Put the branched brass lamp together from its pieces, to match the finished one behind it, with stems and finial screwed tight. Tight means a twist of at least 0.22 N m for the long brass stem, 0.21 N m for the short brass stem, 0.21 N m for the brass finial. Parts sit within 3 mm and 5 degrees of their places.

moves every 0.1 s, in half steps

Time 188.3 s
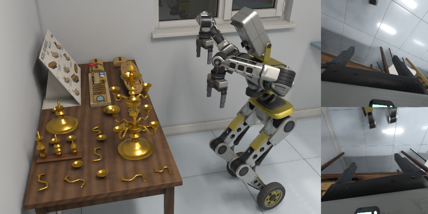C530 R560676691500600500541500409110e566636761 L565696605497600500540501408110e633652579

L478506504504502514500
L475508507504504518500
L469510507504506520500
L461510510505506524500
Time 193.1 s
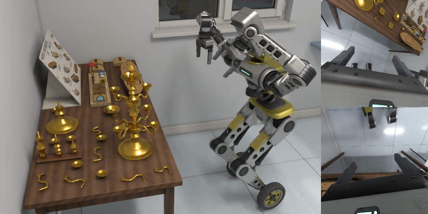C530 R560676691500600500541500409110e566636761 L568652608445582515469463588110e653648578

hold
hold
R500494500 L500494500
R500484500e500484500 L500484500e500484500
R500470500e500466500 L500470502e500468498
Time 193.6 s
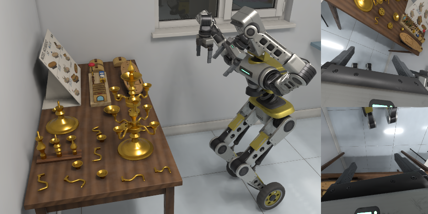C530 R560674691500600500541500409110e566634761 L567650608445582515469463588110e653646578

R500458500e500456500 L500458502e500456500
R500448500e500456498 L500448500e498454502
R500448500e500456498 L500448500e496454502
R500454500e500456500 L500452500e498456502
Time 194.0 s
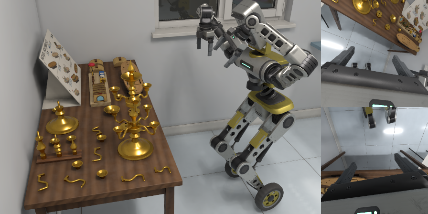C530 R560663691500600500541500409110e566625761 L568640608445582515469463588110e653637578

R500458500e500458500 L500458500e500458500
R500458500e500458500 L500460500e502458500
R500460500e500458500 L500460500e502458500
R500458500e500458500 L500458500e500458500
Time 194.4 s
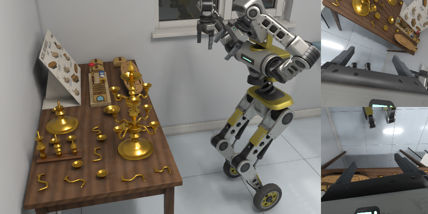C530 R560654691500600500541500409110e566616761 L567631608445582515469463588110e653627578

R500460500e500458500 L500460500e500460500
R500460500e500458500 L500460500e500460500
R500460500e500458500 L500460498e500460500
R500462500e500460500 L500462500e502460498
